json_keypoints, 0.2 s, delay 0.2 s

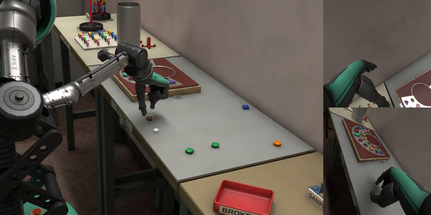R 385 -246 36, 3 2 -100, 80 60 3, 17, tips 15 24 125, 15 69 126, 7 44 74, -10 40 66, -21 39 59. L 587 119 371, 0 0 -100, -100 0 0, 96, tips 15 12 123, 21 -106 124, 4 -106 125, -13 -107 122, -28 -104 102. Base. Camera -36 -1288 563, 37 83 -42, 92 -39 3
{"right": {"points": [382.1, -248.5, 155.5, 370.5, -257.5, 34.9, 400.1, -235.0, 36.1], "thumb": [14.7, 24.3, 124.8], "index": [15.2, 69.4, 125.6], "middle": [6.6, 43.5, 74.1], "ring": [-9.6, 40.2, 66.0], "little": [-21.0, 39.1, 59.3]}, "left": {"points": [587.0, 118.7, 490.6, 528.9, 118.6, 370.7, 644.9, 118.6, 370.5], "thumb": [15.1, 12.0, 123.1], "index": [21.1, -105.7, 124.2], "middle": [4.0, -106.2, 125.3], "ring": [-12.5, -106.9, 121.5], "little": [-28.1, -104.4, 102.2]}, "base": [0.0, 0.0, 0.000]}

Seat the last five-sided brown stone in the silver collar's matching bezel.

{"right": {"points": [381.6, -255.7, 149.8, 368.7, -265.2, 29.4, 398.7, -243.6, 30.2], "thumb": [14.9, 24.3, 124.8], "index": [15.1, 69.6, 125.6], "ring": [-9.6, 40.2, 66.1], "little": [-20.8, 39.1, 59.3]}, "left": {"points": [587.3, 118.7, 490.5, 529.2, 118.7, 370.5, 645.2, 118.7, 370.5]}}
